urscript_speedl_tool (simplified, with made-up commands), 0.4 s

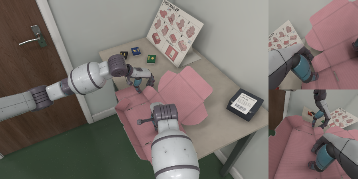R 47 841 564, 0 100 1, -1 -1 100, 39, tips 21 28 153, 30 88 154, 6 88 154. L -3 819 786, 5 100 4, -84 7 -53, 45, tips 21 -26 153, 30 -92 155, 6 -90 155. Base. Camera 864, -5 72 69, 100 7 0

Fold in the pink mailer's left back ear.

right: speedl(in_tool([0.000, 0.000, 0.000, 0.00, 0.00, 0.00]), a=5)
right: rq_move(163)
right: set_thumb([0.000, 0.000, 0.000])
right: set_index([0.000, 0.000, 0.000])
right: set_middle([0.000, 0.000, 0.000])
left: speedl(in_tool([0.053, 0.081, -0.062, 0.33, 0.02, 0.12]), a=5)
left: rq_move(161)
left: set_thumb([0.000, 0.000, 0.000])
left: set_index([0.000, 0.000, 0.000])
left: set_middle([0.000, 0.000, 0.000])
set_base([0.000, 0.000, 0.000])
